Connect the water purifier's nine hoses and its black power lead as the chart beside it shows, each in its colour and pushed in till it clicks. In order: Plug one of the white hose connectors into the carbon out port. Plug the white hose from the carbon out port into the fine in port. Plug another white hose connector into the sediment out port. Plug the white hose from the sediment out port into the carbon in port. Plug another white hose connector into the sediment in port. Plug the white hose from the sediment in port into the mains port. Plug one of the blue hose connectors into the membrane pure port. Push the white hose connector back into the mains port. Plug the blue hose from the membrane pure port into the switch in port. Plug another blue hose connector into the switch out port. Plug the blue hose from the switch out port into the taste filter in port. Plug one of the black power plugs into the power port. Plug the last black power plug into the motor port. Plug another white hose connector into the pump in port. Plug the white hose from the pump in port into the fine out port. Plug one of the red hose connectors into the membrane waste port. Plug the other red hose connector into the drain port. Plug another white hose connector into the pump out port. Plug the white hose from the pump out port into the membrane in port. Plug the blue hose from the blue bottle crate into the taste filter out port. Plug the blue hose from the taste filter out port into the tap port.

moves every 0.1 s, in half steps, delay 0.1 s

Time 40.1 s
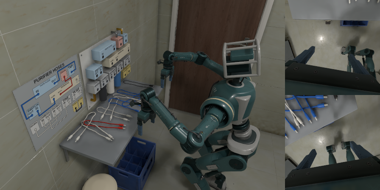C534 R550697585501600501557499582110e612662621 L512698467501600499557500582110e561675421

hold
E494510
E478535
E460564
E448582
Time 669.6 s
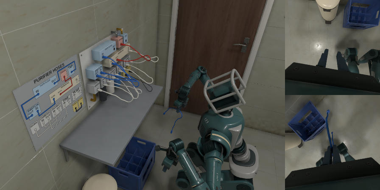C534 R574753574489598514577499564005e621697630 L540755446483598510552500585028e586737385

R487450469500530500500
R483446466500530500500e476456460
R480442463501530502500
R479438461501530502500
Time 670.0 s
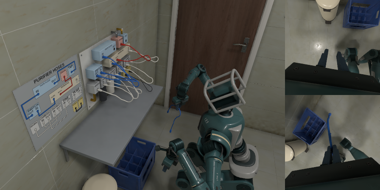C534 R570740566493598516591499542005e614686621 L540755446483598510552500585028e586737385

R476436460501528502500
R474434461501526502500
R474434461500526500500
R474434461500524500500
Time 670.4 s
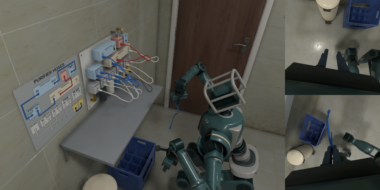C534 R566727559496598517597500525005e611680613 L540755446483598510552500585028e586737385

R475438463501522502500
R478442464501522502500e496460441
R479448467500520500500e506456439
R481452471500518500500e503468446
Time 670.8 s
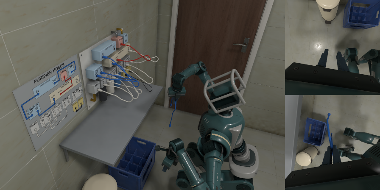C534 R560713550499598517600500506005e608670597 L540755446483598510552500585028e586737385

R486462478501514502500
R488470481501512502500
R492476486500508500500
R494484492500506500500
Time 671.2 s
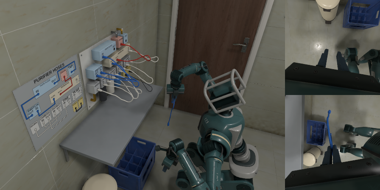C534 R558706546501598517600500497005e607668590 L540755446483598510552500585028e586737385

R496492495
R497496497
hold
hold
